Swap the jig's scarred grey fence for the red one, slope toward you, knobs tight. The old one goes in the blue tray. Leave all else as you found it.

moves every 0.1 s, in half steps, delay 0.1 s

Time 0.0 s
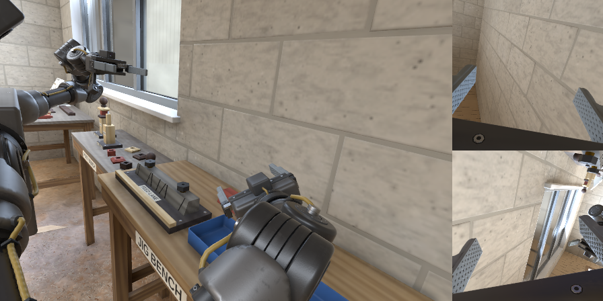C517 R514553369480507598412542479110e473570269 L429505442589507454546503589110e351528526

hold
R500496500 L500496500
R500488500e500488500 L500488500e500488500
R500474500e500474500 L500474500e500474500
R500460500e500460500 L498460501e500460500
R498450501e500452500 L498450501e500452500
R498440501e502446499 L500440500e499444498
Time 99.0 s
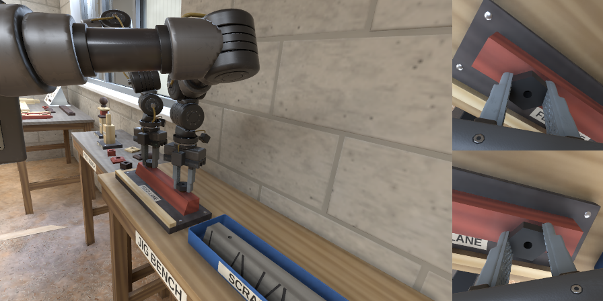C517 R475584413500600500591500459033e498491363 L439585455500600500588500453034e403473483

hold
R501500497500498500513 L500500500500500500513
hold
hold
hold
hold
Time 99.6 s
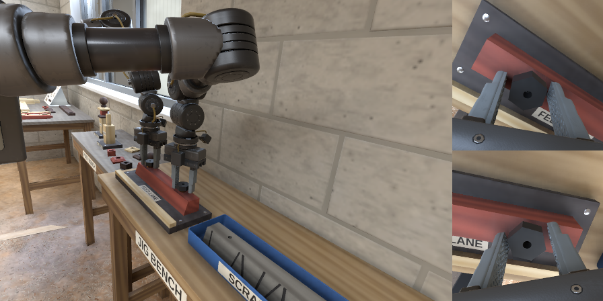C517 R475584413500600500591500458046e498491362 L439585455500600500587500451047e403473483

hold
R498500501500484500500 L500500500500484500500
R500500500500442500500 L500500500500442500500
R500500500500404500500e496484505 L500500500500404500500
R500500500500386500500 L499500498500384500500
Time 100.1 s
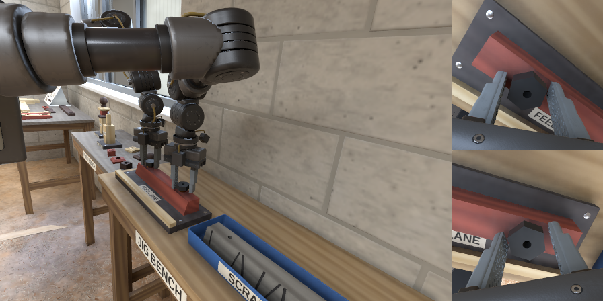C517 R475584413500600500594500465046e498491362 L439585455500600500591500458047e402474484

R498498501500384500500 L500500500500384500500
R500498500500382500500 L500500500500382500500
R500500500500380500500e496484505 L500498500500382500500
R499500498500382500500 L499500498500384500500
R500500500500382500500 L500500500500382500500e497518511
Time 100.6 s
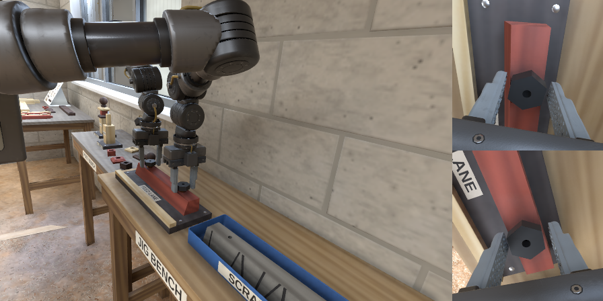C517 R475584413500600500576500565046e497487364 L439585455500600500580500560047e401480489

R500500500500382500500 L500502500500380500500
R500500500500382500500e494484506 L500498500502382499500
R499500498500384500500 L499500498500384500500
R500498500500382500500 L500500500500382500500
R500498500500382500500e497484502 L500500500500382500500
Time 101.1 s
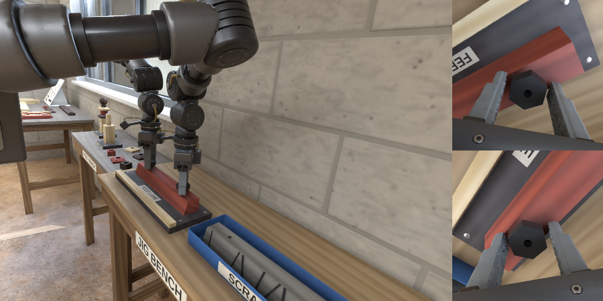C517 R475584413500600500486500599046e496483365 L439585455500600500493500600047e401485492

R500500500501382502500 L500500500500384500500
R500500500501382502500e493484507 L499500498500382500500
R500500500500384500500 L500500500500382500500e499512503
R500498500502384499500 L500500500500384500500e501492497
R498500501500380500500e500496500 L498500501500382500500
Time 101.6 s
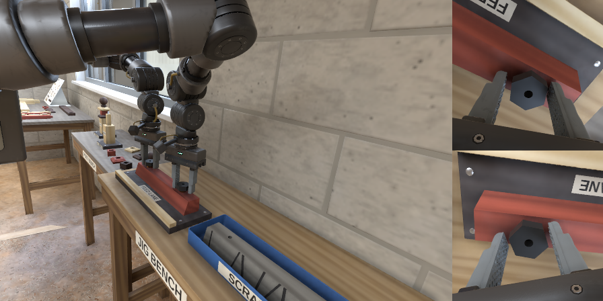C517 R475584413500600500409500541046e494479366 L439585455500600500412500547047e400491494

R500500500500382500500 L499500498500382500500e500496500
R500500500500384500500e502502499 L502500499500384500500e501498497
R500500500500382500500 L500500500500382500500
R499500498500382500500e502502496 L500498500498382501500e500502500
R500498500500382500500e502504496 L498498501498382501500e500498500
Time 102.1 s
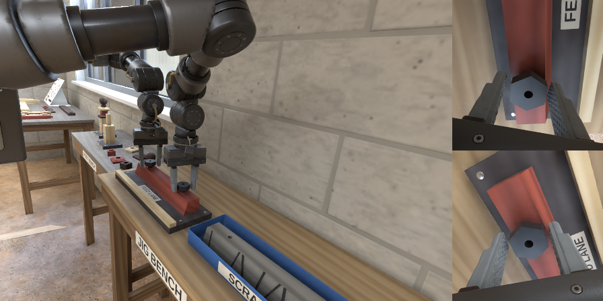C517 R475584413500600500417500444046e494479367 L439585455501600500413501451047e400491494

R500498500501384502500 L498500501500382500500
R500500500500384500500 L499500498500384500500e500502500
R500500500500398500500 L500500500500398500500e501490497
R498500501500440500500 L500498500500440500500
R499500498500478500500
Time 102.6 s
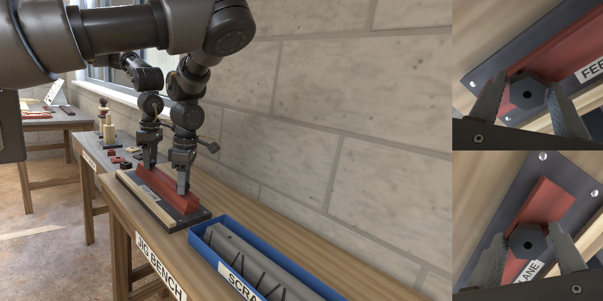C517 R475584413500600500500500400046e493478367 L439585455500600500492500400047e400490494

hold
hold
R500500500500502500460 L500500500500500500460
R498500501500502500460 L500500500500500500460
R498500501500500500460 L500500500500500500460
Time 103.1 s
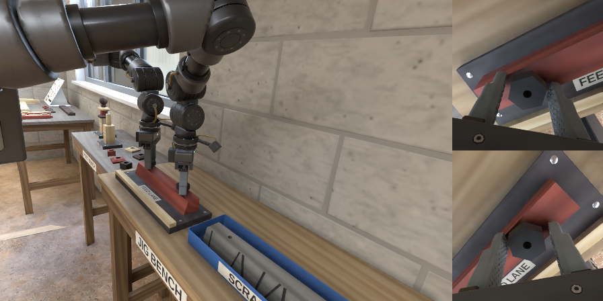C517 R475584413500600500509500400046e493478367 L439585455500600500502500400042e400490494

R500500500500500500490
R500500500500502500490 L500500500500504500500
R500500500500536500490 L500500500500536500500
R500500500500580500500 L500500500500580500500
R500500500500610500500 L500500500500610500500e502478492
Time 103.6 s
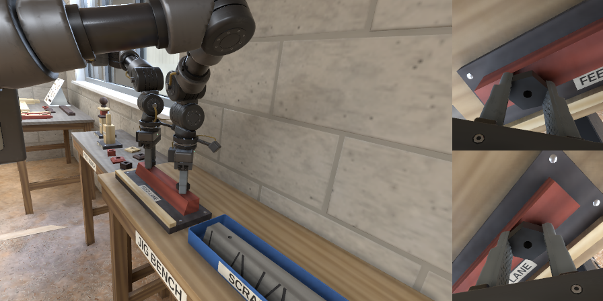C517 R475584413500600500502500400033e494478367 L439585455500600500494500400034e400490494

R500500500500616500500 L500500500500616500500
R500500500500618500500e506512494 L500500500500618500500
R500500500500618500500 L500500500500618500500
R500500500500620500500 L500500500500620500500e503474486
R501500502500620500500 L500500500500620500500
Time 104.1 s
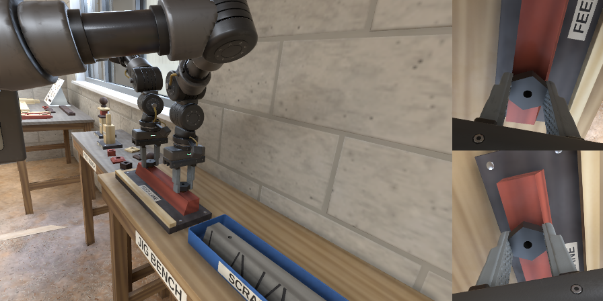C517 R475584413500600500418500442033e495482365 L439585455500600500414500449034e401484492

R501500502500620500500 L500500500500620500500
R501500502500620500500e504510495 L500500500500620500500e505474481
R501500502500620500500 L500500500500620500500
R501500502500620500500 L500500500500620500500
R503500501500620500500 L500500500500620500500
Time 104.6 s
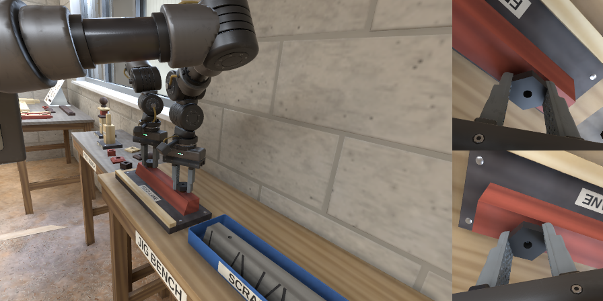C517 R475584413500600500408500539033e496485364 L439585455500600500411500547034e402478488

R503500501500620500500e504512495 L500500500500620500500
R503500501500618500500 L500500500500618500500e504492491
R503500501500618500500 L500500500500618500500
R503500501500618500500 L500500500500618500500e499502503
R503500501500622500500 L500500500500620500500
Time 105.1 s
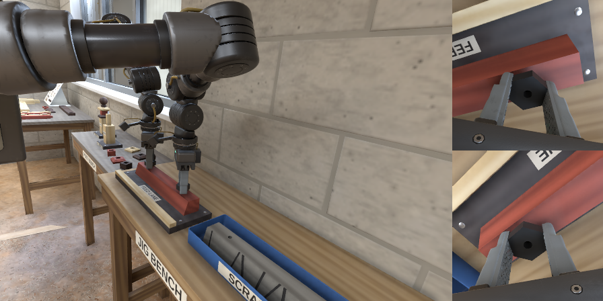C517 R475584413500600500484500599033e497489363 L439585455500600500493500600034e402475485

R503500501500620500500 L500500500500620500500e499504503
R503500501500616500500e500496500 L500500500500618500500
R503500498500602500500e497482502 L500500500500604500500e500498500
R503500498500584500500 L500500500500582500500e499506506
R503500498500566500500 L500500500500564500500
